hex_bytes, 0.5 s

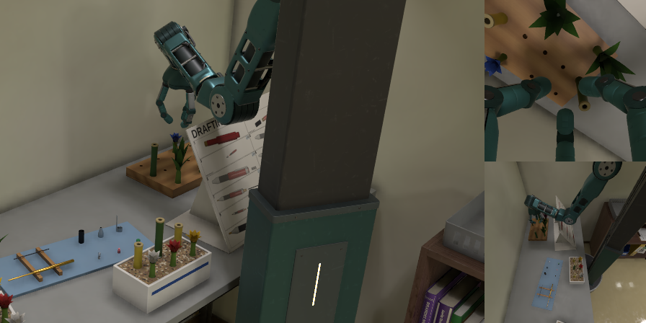R -83 809 1908, 0 100 -1, -46 -1 -89, 32, tips 0 -25 152, 21 12 153, -21 12 152. Base. Camera 988, 4 43 90, 100 -10 0

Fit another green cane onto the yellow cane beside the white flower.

80125A9038127FBC4DC81800800800800800800800800800800800800
